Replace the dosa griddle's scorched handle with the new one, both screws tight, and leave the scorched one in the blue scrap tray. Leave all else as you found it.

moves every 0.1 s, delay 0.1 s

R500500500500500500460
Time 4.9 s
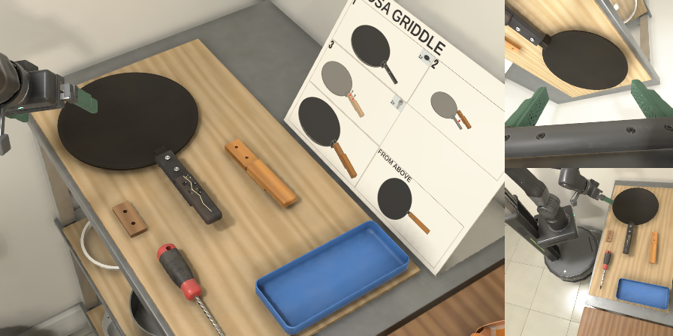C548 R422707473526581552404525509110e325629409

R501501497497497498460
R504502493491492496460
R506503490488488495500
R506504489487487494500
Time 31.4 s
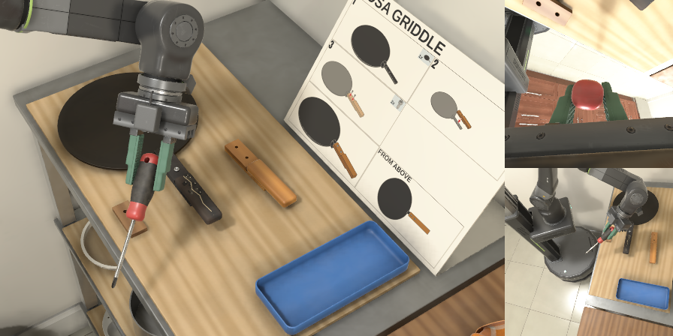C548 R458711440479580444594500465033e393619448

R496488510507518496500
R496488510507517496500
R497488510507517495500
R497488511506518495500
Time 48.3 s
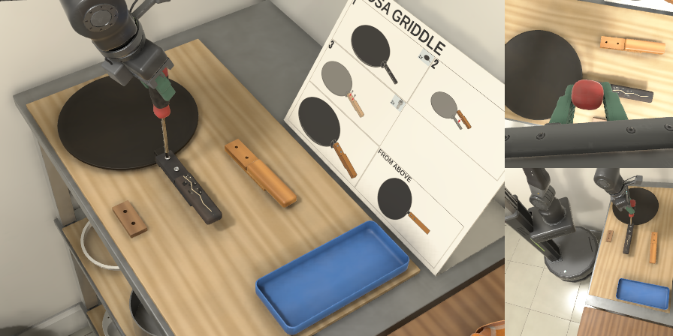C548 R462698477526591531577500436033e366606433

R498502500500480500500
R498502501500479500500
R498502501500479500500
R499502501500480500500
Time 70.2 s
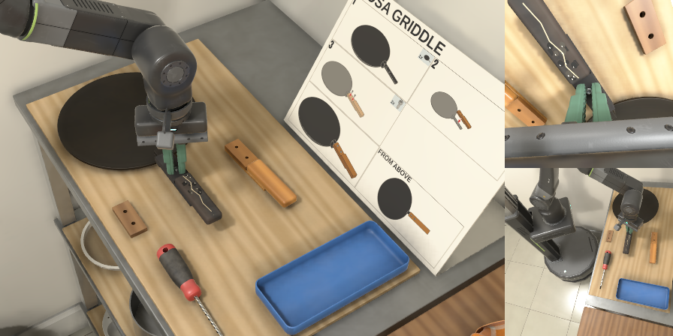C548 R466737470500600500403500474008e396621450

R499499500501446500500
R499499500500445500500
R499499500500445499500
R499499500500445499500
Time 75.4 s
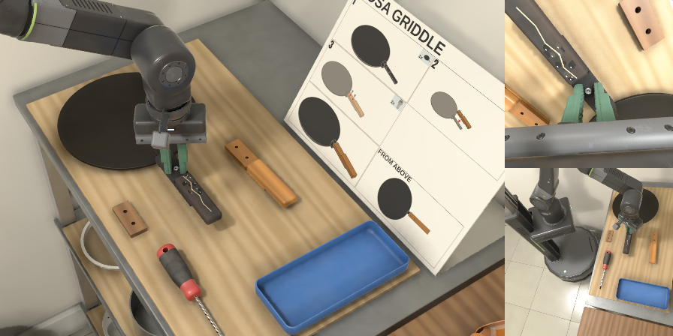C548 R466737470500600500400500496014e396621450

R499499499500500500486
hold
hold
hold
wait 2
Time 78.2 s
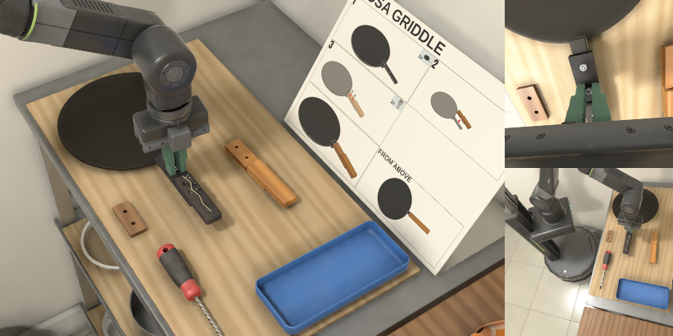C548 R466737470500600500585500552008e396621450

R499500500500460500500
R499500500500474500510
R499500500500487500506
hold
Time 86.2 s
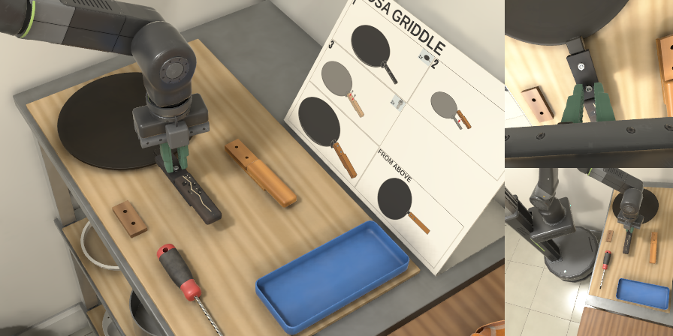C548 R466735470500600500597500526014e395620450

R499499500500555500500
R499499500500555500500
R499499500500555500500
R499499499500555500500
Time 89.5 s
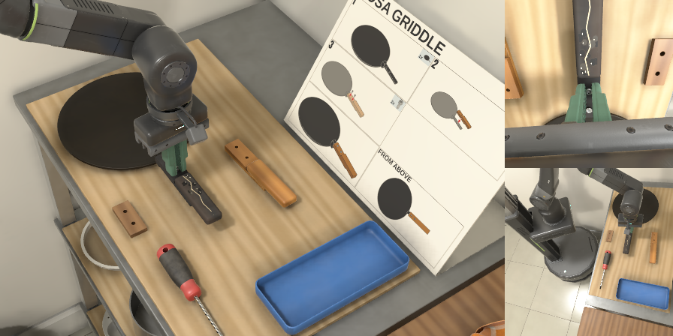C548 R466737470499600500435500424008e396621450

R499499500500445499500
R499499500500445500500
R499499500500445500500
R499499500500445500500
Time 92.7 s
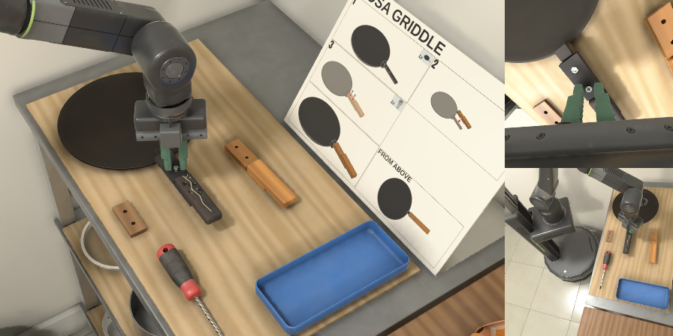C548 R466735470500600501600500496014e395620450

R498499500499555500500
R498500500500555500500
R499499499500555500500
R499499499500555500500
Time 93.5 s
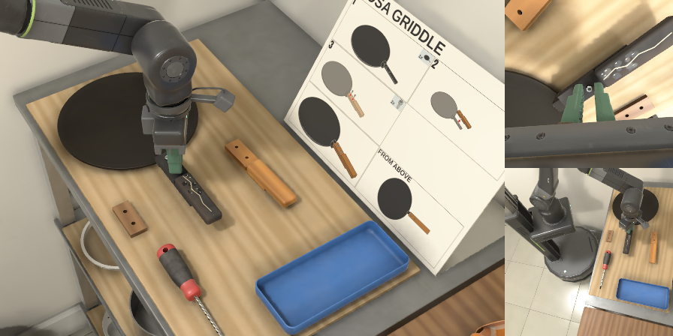C548 R466735470500600500491500400014e395620450

R498500500500554500500
R499499500500555500500
R499499499500555500500
R499499499500555500500
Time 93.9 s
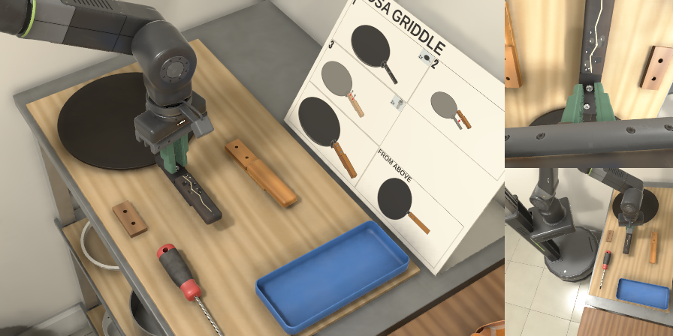C548 R466735471499600500422500437014e395620450

R499501500500547500500
R499503500500533499500
R498505500500519499500
R498504500500508500500
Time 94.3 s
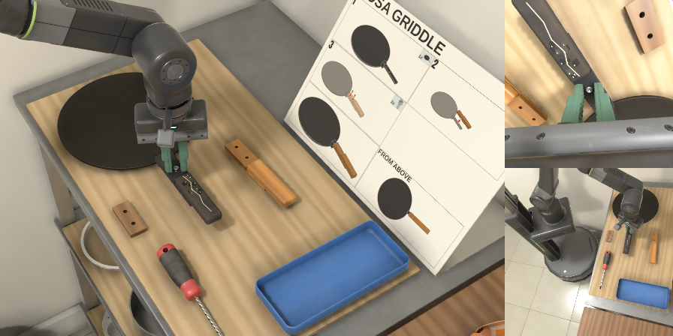C548 R466736470500600500400500492014e396620450

hold
hold
R499499499500500500486
hold
hold
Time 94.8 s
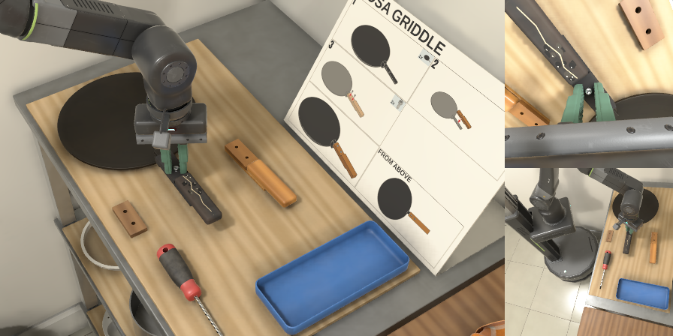C548 R466737470499600500400499496014e396621450

hold
hold
hold
R499499500500477499500
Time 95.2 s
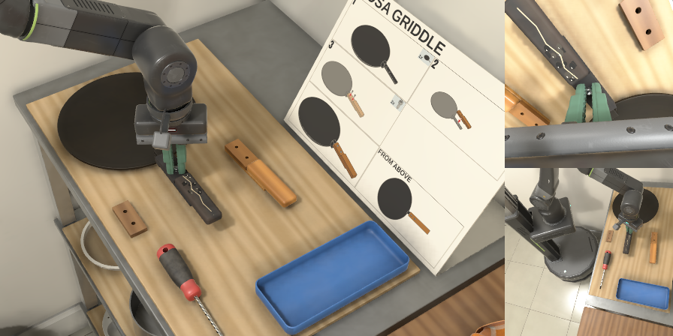C548 R466737470499600500400499496008e396621450

R499499500500455499500
R499499500500446500500
R499499500500445500500
R499499500500445500500
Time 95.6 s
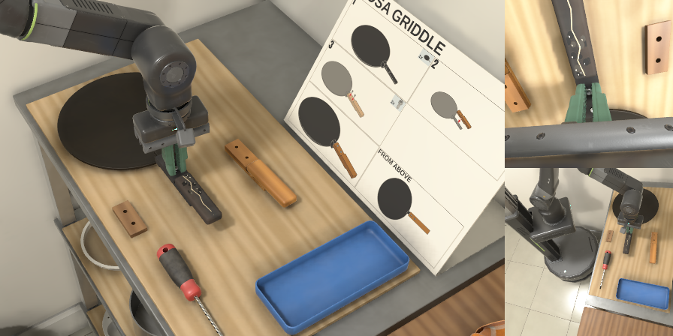C548 R466737470500600500415500447008e396621450

R499499500500445500500
R499499500500445500500
R499499500501445500500
R499499500501445500500
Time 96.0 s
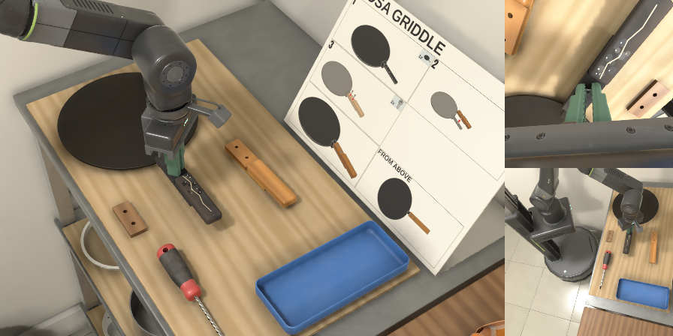C548 R466737470500600500480500402008e396621450

R499499500500446500500
R499499500500445499500
R499499500500445499500
R499499500500445499500
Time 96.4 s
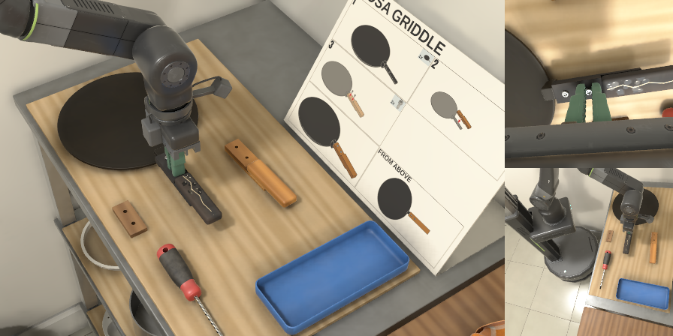C548 R466737470499600500557500418008e396621450

R499499500500445500500
R499499500500445500500
R499499500500445500500
R499499500500445500500
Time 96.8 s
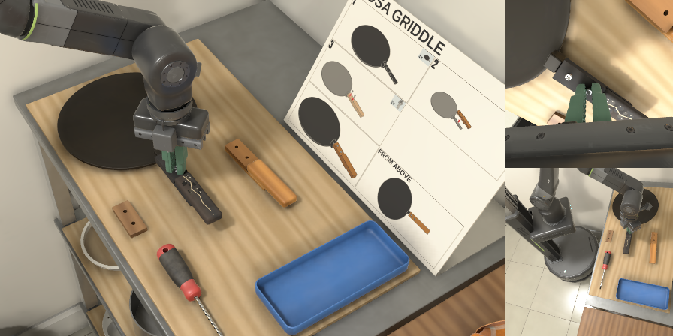C548 R466737470499600500600501495008e396621450

R499499500501445500500
R499499500501445500500
R499499500500448499500
R499500500500460499500
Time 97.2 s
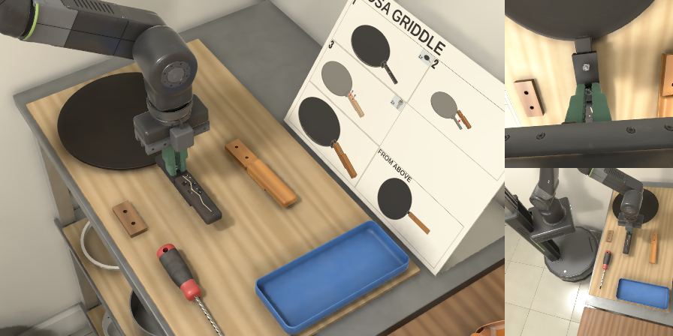C548 R466737470499600500579501561008e396621450

R499500500500474500510
R499500500501487500506
hold
hold
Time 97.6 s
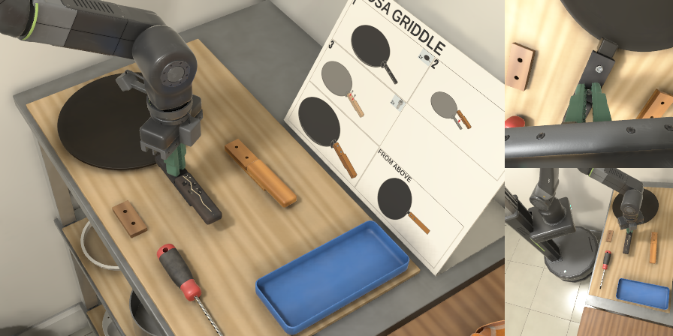C548 R466737470499600500547500588008e396621450

R499499500
R498495500
R498491500500504500500
R499493499500522500500
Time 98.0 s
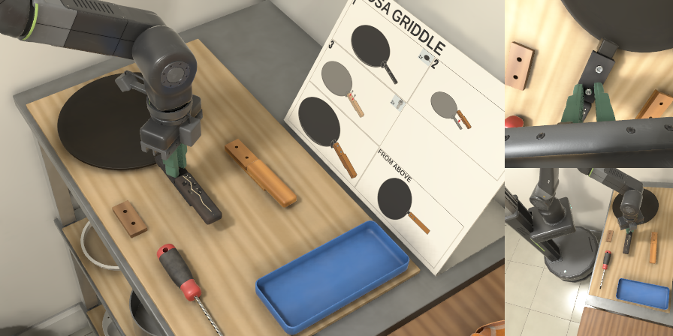C548 R466736470500600501547500588014e396620450

R499497499500543500500
R499499500499553500500
R499499500499555500500
R499499500500555500500
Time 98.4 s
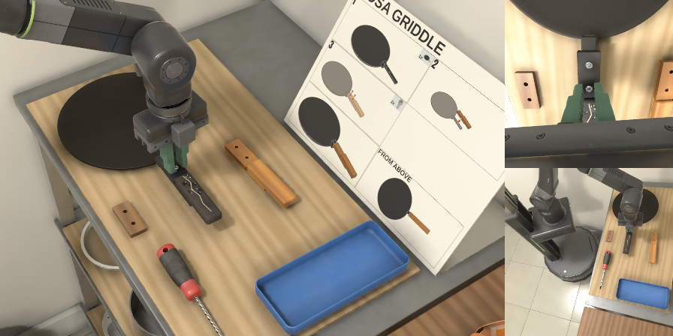C548 R466735470500600500584500554014e395620450

R498499499500555500500
R498499500500555500500
R499500500500555500500
R499500500500555500500
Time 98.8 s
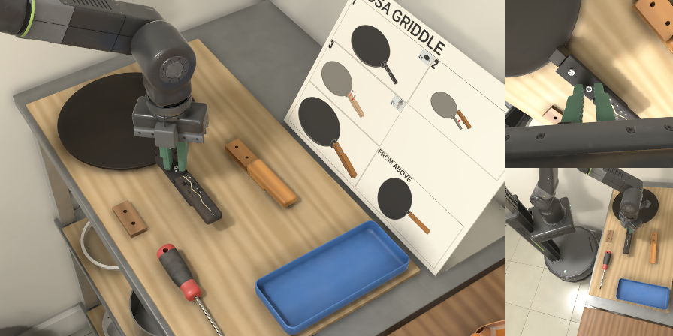C548 R466735470500600500597500476014e395620450

R499499499500555500500
R499499500500554500500
R499499500500554500500
R499499500500555500500
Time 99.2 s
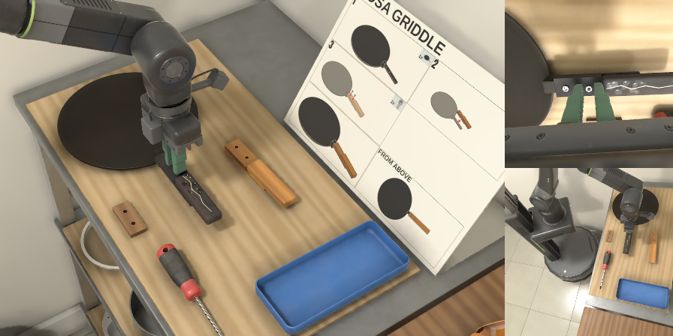C548 R466735470500600500550500413014e395620450

R498499500500555500500
R498499500500555500500
R499499499500555500500
R499499499500555500500
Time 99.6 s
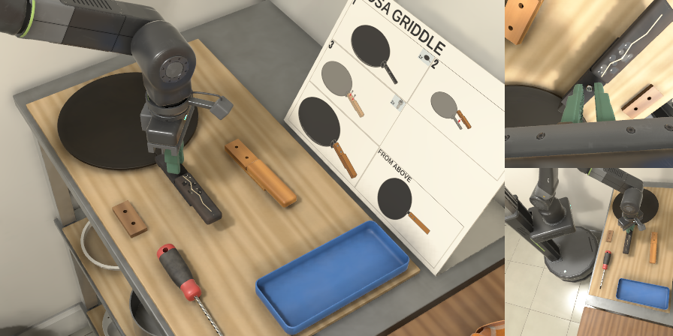C548 R466735471500600500472500404014e395620450

R499499500500555500500
R499499500500555500500
R499500500500552500500
R498502499500540500500
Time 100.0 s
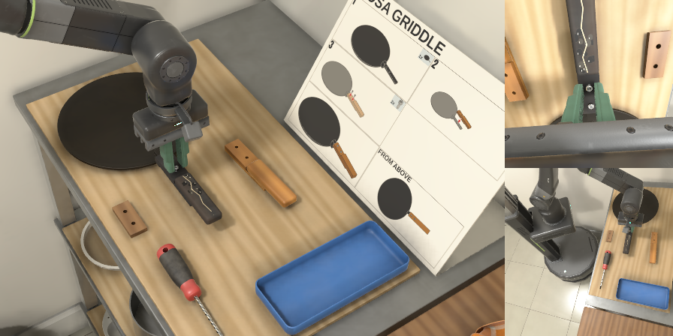C548 R466735470500600500411500454014e395620450

R498505500500526500500
R499505500500513500500
R499503500
hold
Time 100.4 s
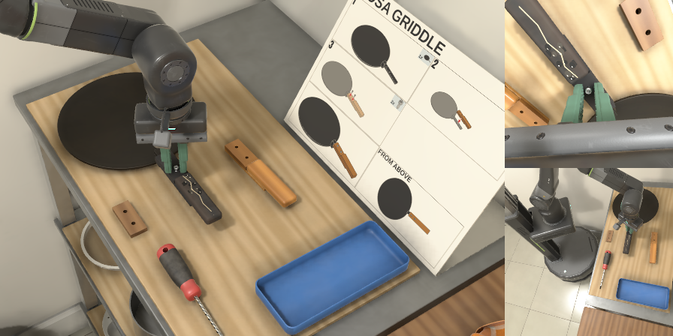C548 R466737471499600500400499496014e396621450

R499499499500500499500
R499499499500500499486
hold
hold
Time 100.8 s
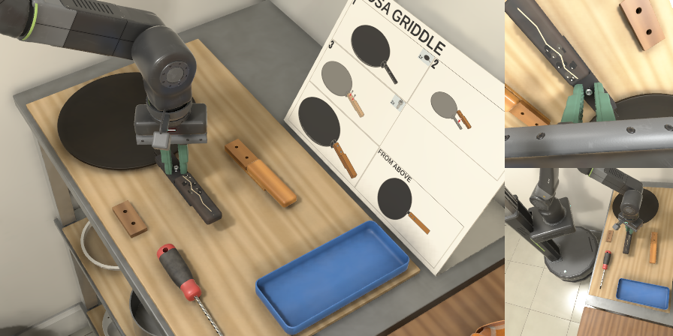C548 R466737470500600500400500496014e396621450

hold
hold
hold
R499499500500496500500
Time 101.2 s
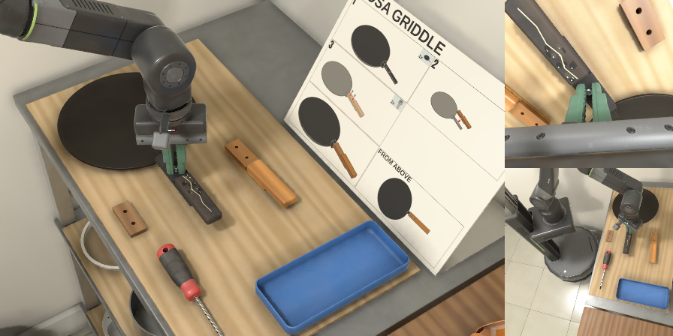C548 R466737470500600500400500496008e396621450

R499499500500478500500
R499499500500458500500
R499499500500447500500
R499499500500445500500
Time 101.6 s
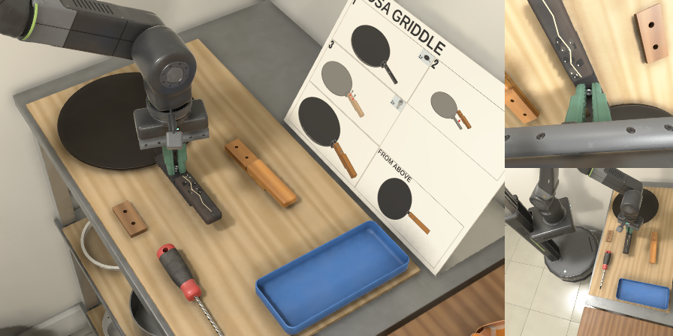C548 R466737470500600500406500465008e396621450

R498499500500445500500
R498499500500445500500
R498499500500445500500
R498499500500445500500
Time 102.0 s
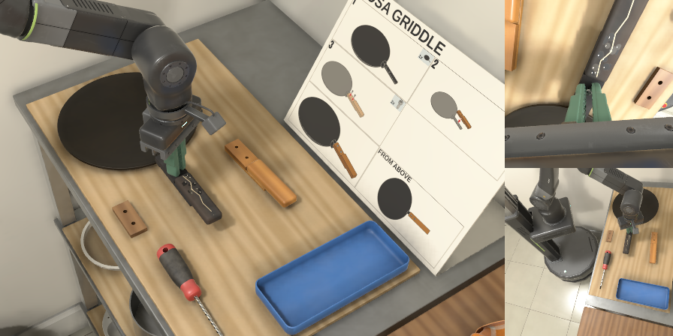C548 R466737470500600500461500408008e396621450

R498499500500445500500
R498499500500445500500
R498499500500445500500
R499499500500446500500
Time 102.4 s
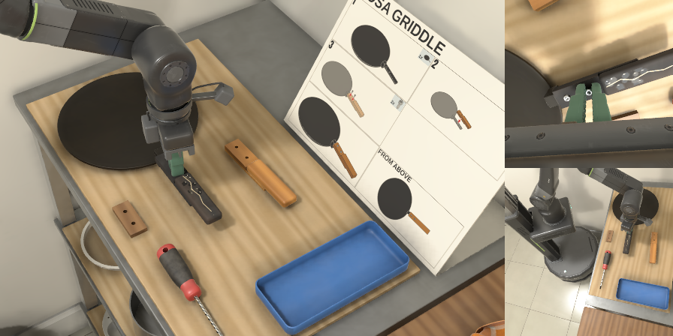C548 R466737470500600500539500408008e396621450

R499499500500446500500
R499499499500445500500
R499499499500445500500
R499499500500445500500
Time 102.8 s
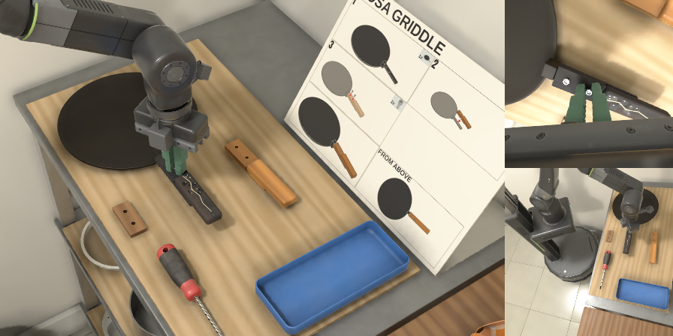C548 R466737470500600500594500465008e396621450

R498499500501445500500
R498499500501445499500
R499499499500445499500
R499499500500447499500
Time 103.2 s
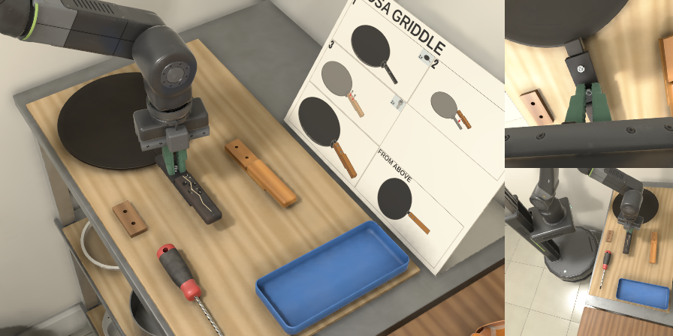C548 R466737470500600500585500552008e396621450

R499500500500460500500
R499499500500474500500
R499498500500487500500
R499496500
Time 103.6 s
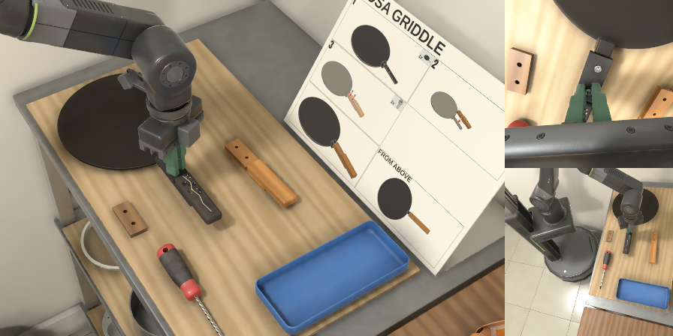C548 R466737470500600500548500588008e396621450

hold
hold
hold
R500493500
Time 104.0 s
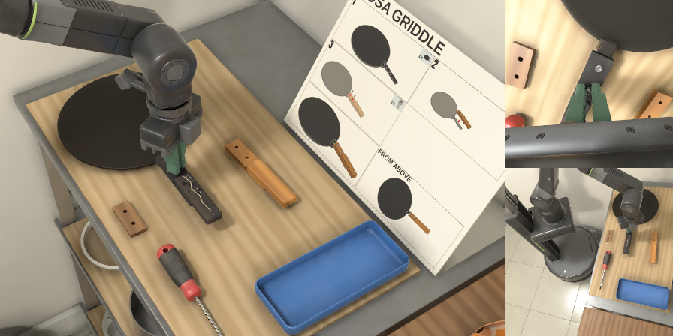C548 R466736471500600500547500588008e396620450

R503488501500502500500
R513488506500508500500
R525492511500514500500
R533496514500517500500
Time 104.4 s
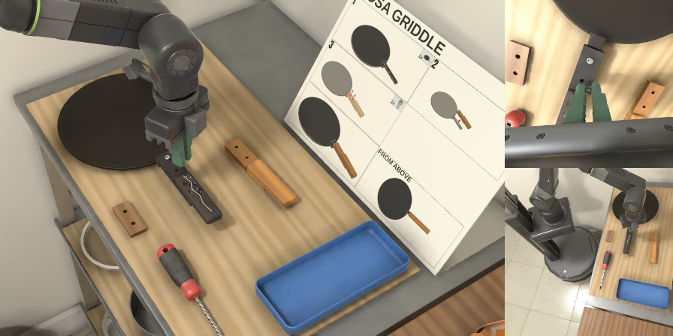C548 R470732472499600500553500585008e396621450

R537499516500518499500
R539501517500518499500
R539503517500517500500
R532507514500511500500
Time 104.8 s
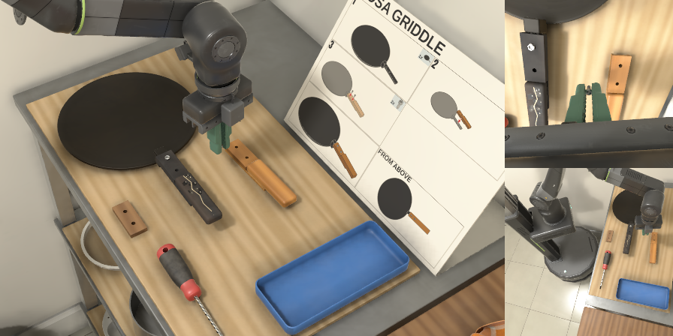C548 R486732480499600500574501568008e406629455

R522510510500505499500
R512509505
R505508502
R501505500
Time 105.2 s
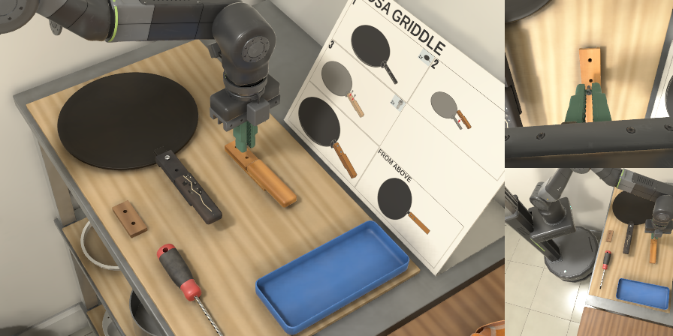C548 R495736484500600500578501562008e415638459

R499502500
hold
hold
R498503500
R498507501
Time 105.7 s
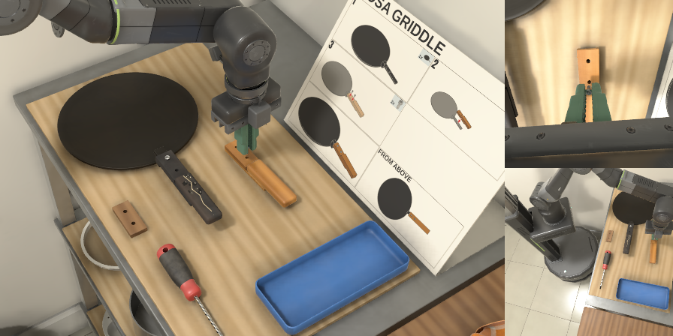C548 R495738484500600500578500562008e415638460

R498508501
R499506500
R499503500
hold
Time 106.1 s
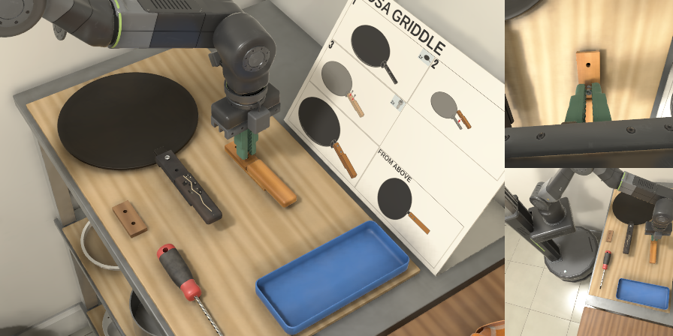C548 R495741484500600500578500562008e416640460

hold
hold
R499503499
R499506499501500500510
R499505500500500500506
